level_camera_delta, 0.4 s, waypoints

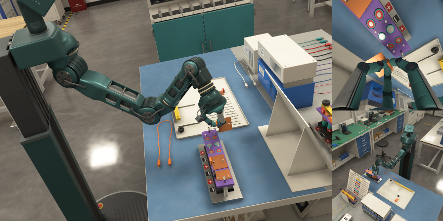R 69 733 927, 13 98 15, -42 -9 90, 3, tips 0 -8 150, 12 7 153, -7 4 151. Base. Camera 880, -10 57 82, 98 18 0

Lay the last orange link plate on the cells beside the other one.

R453511437483481518497t500509495i482490489m512493492 B500500500
